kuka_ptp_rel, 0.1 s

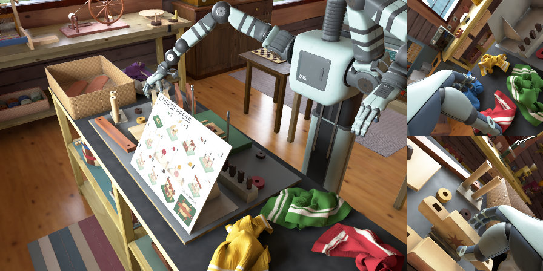R joints 134 47 -13 79 3 -7 -30, 523 -572 916, 0 0 -100, 92 -39 0, 45, tips 13 11 105, 20 69 106, 5 68 105, -9 34 55. L joints 160 -16 -77 128 -67 -23 -23, 359 366 1156, 0 0 -100, -100 0 0, 81, tips 13 10 103, 18 -89 104, 3 -89 105, -11 -90 102. Torso joints 735. Base. Camera 1167 745 1633, -48 -68 -55, -82 58 0

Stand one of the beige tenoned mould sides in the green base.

R: GRIP(37.7)
R: SET_thumb({thumb_x -0.2, thumb_y 2.1, thumb_z 0.0})
R: SET_middle({middle_x 0.0, middle_y -1.2, middle_z 0.0})
